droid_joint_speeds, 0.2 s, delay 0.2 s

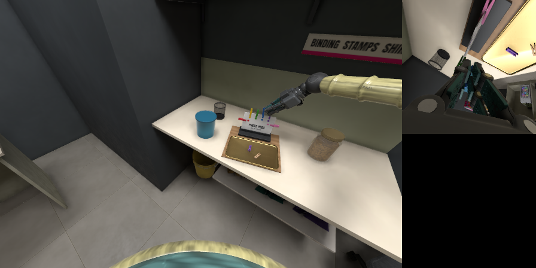R joints 126 53 47 89 144 50 108, 859 -320 216, 27 58 -77, -96 20 -18, 7. Torso joints 636. Camera 136 5 623, 77 6 -64, 8 -100 0

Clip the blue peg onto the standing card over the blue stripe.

[-0.19, 0.02, 0.21, -0.15, 0.04, 0.14, 0.08, 1.00, -0.006]
